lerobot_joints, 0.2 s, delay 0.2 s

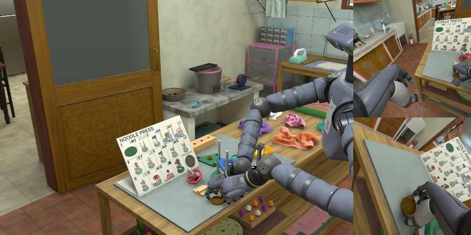R joints 72 1 -117 76 36 -73 98, 540 23 27, 2 -21 -98, 100 -2 2, 34, tips 15 13 124, 15 79 126, 6 43 73, -10 40 65, -22 39 59. L joints -18 72 10 130 57 -52 58, 441 301 234, 7 -42 -91, -99 -17 0, 15, tips 15 -26 124, 15 -68 125, 7 -43 74, -10 -40 66, -22 -39 59. Torso joints 789. Base. Camera 317 1412 978, 25 -89 -37, -97 -26 -3
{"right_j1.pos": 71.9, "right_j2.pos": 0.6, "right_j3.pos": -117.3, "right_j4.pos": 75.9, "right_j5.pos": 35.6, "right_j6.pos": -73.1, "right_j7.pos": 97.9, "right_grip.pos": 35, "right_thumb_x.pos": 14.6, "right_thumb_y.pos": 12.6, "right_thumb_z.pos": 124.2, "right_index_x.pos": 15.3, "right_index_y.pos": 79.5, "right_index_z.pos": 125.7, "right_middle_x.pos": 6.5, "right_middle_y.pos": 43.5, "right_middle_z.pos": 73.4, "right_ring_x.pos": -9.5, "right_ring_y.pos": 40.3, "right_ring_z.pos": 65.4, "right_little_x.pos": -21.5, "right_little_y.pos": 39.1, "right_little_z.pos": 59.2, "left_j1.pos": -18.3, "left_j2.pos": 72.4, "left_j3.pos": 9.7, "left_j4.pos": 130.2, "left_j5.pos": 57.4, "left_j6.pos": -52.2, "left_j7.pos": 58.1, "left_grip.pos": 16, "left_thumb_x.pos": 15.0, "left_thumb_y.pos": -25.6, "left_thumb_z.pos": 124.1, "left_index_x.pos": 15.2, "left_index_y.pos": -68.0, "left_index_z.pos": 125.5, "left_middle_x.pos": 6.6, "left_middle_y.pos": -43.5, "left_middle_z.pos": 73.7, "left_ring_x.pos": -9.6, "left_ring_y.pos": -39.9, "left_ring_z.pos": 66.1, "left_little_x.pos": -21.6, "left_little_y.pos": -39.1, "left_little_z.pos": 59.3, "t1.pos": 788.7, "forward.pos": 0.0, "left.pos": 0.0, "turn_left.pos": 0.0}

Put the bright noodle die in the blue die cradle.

{"right_j1.pos": 72.9, "right_j2.pos": 1.2, "right_j3.pos": -116.6, "right_j4.pos": 77.5, "right_j5.pos": 36.1, "right_j6.pos": -74.2, "right_j7.pos": 97.6, "right_grip.pos": 18, "right_thumb_x.pos": 16.7, "right_thumb_y.pos": 36.1, "right_thumb_z.pos": 120.2, "right_index_x.pos": 17.4, "right_index_y.pos": 58.6, "right_index_z.pos": 121.4, "right_middle_x.pos": 6.5, "right_middle_y.pos": 43.5, "right_middle_z.pos": 68.1, "right_ring_x.pos": -9.5, "right_ring_y.pos": 40.2, "right_ring_z.pos": 60.2, "right_little_x.pos": -20.4, "right_little_y.pos": 40.1, "right_little_z.pos": 54.9, "left_j1.pos": -18.4, "left_j2.pos": 72.3, "left_j3.pos": 9.9, "left_j4.pos": 130.3, "left_j5.pos": 57.4, "left_j6.pos": -52.2, "left_j7.pos": 58.1, "left_grip.pos": 16, "left_thumb_x.pos": 15.3, "left_thumb_y.pos": -26.0, "left_thumb_z.pos": 123.9, "left_index_x.pos": 15.3, "left_index_y.pos": -67.5, "left_index_z.pos": 125.3, "left_middle_x.pos": 6.6, "left_middle_y.pos": -43.5, "left_middle_z.pos": 73.9, "left_ring_x.pos": -9.7, "left_ring_y.pos": -39.9, "left_ring_z.pos": 66.1, "left_little_x.pos": -21.4, "left_little_y.pos": -39.1, "left_little_z.pos": 59.3, "t1.pos": 788.7, "forward.pos": -0.1, "left.pos": 0.0, "turn_left.pos": 0.0}
